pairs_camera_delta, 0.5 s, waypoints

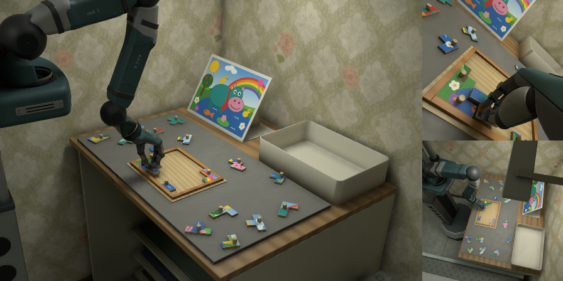R -197 73 1599, -2 89 46, 86 -22 46, 3, tips 15 39 125, 22 60 126, 4 54 125. Camera 850, 2 -89 -45

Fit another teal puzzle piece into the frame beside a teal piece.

position x=+0 y=+6 z=+1 rotation rx=+3.9 ry=+4.5 rz=+1.8 grip=-3 thumb thumb_x=+1 thumb_y=+5 thumb_z=-1 index index_x=-1 index_y=-6 index_z=-1 middle middle_x=+0 middle_y=+0 middle_z=+0
